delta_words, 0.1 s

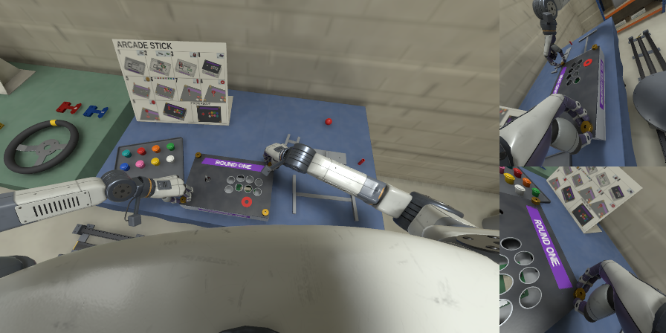R 87 650 356, -1 100 0, -43 0 90, 17, tips 16 32 124, 24 63 125, 6 64 125, -10 42 57, -21 41 52. L -251 650 210, 0 100 0, -93 0 -37, 16, tips 15 -32 124, 25 -64 126, 6 -63 125, -10 -41 57, -21 -41 52. Base. Head -3 62. Camera 729, 0 88 47, 100 0 0

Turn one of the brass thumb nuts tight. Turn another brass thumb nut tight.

R right 0 cw 16 tipright 1 close 15t502514496i498491497m500492497r500500500l500500500 L right 0 cw 16 close 15t501483494i498509497m500508497r500500500l500499499
